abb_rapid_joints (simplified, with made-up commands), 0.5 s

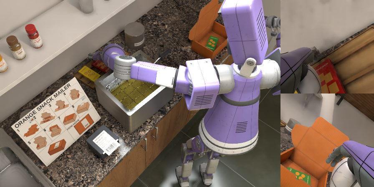R joints 28 37 8 108 75 -76 -30, 473 -242 1111, 30 28 -91, 65 64 41, 73, tips 15 3 125, 21 91 125, 4 91 125, -13 91 122. L joints 96 69 -123 67 65 -38 71, 461 592 943, -2 -2 -100, -66 -75 3, 96, tips 15 36 106, 21 -130 107, 4 -131 108, -13 -131 104. Torso joints 536. Base. Camera -628 505 2234, 55 -7 -83, -13 -99 -1
T_ROB_R: MoveAbsJ [27.8,36.5,7.5,108.1,74.6,-76.1,-30.2], v10, fine, tool0;
T_ROB_R: g_MoveTo 72.7;
T_ROB_R: Set_thumb [14.8,2.8,124.6];
T_ROB_R: Set_index [20.9,90.5,125.4];
T_ROB_R: Set_middle [4.1,90.5,125.4];
T_ROB_R: Set_ring [-12.9,91.0,121.6];
T_ROB_L: MoveAbsJ [96.2,69.0,-123.1,67.0,64.7,-37.6,70.6], v10, fine, tool0;
T_ROB_L: g_MoveTo 96.0;
T_ROB_L: Set_thumb [14.9,36.0,106.1];
T_ROB_L: Set_index [21.3,-129.8,106.7];
T_ROB_L: Set_middle [4.0,-130.5,108.4];
T_ROB_L: Set_ring [-12.6,-130.9,104.3];
Set_torso [536.0];
Set_base [0.0,0.0,0.0];

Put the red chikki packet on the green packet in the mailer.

T_ROB_R: g_MoveTo 72.6;
T_ROB_R: Set_thumb [14.9,2.9,124.7];
T_ROB_R: Set_index [20.8,90.7,125.4];
T_ROB_R: Set_middle [4.2,90.7,125.4];
T_ROB_R: Set_ring [-12.8,91.2,121.6];
T_ROB_L: MoveAbsJ [95.1,68.4,-123.1,66.2,64.5,-36.6,71.2], v20, fine, tool0;
T_ROB_L: Set_thumb [14.9,28.0,113.1];
T_ROB_L: Set_index [21.3,-121.8,113.7];
T_ROB_L: Set_middle [4.0,-121.6,115.4];
T_ROB_L: Set_ring [-12.6,-122.9,111.3];
Set_base [0.0,-0.2,0.0];
